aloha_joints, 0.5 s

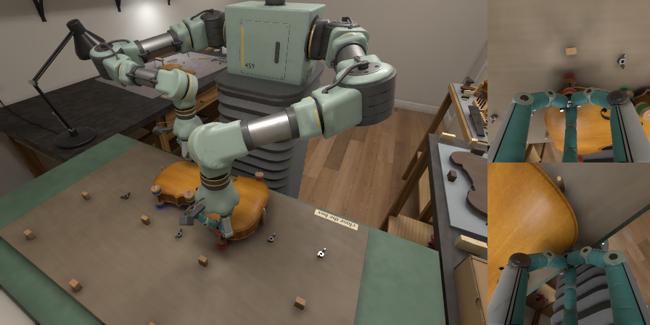R joints 80 35 -97 129 -136 103 45, 363 -123 913, 0 0 -100, -95 -30 0, 9, tips 0 -11 130, 13 -1 131, -9 9 132. L joints 90 22 -107 81 -113 87 -34, 562 113 912, 0 0 -100, 39 -92 0, 9, tips 0 13 132, 7 -6 131, -15 -4 132. Torso joints 411. Base. Camera 849 332 1392, -69 -37 -62, -47 88 0
[1.575, 0.381, -1.860, 1.415, -1.977, 1.524, -0.586, 0.06, 0.000, 0.013, 0.132, 0.007, -0.006, 0.131, -0.015, -0.004, 0.132, 1.405, 0.611, -1.689, 2.252, -2.377, 1.799, 0.790, 0.06, 0.000, -0.011, 0.130, 0.013, -0.001, 0.131, -0.009, 0.009, 0.132, 0.411, 0.000, 0.000, 0.000]

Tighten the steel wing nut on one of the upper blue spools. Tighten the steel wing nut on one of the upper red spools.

[1.585, 0.381, -1.873, 1.416, -1.959, 1.516, -0.708, 0.00, 0.000, 0.001, 0.122, -0.006, 0.003, 0.117, 0.008, 0.005, 0.116, 1.386, 0.616, -1.662, 2.252, -2.384, 1.823, 0.891, 0.00, 0.000, -0.003, 0.124, -0.012, 0.005, 0.115, 0.004, -0.009, 0.116, 0.412, 0.000, 0.000, 0.000]
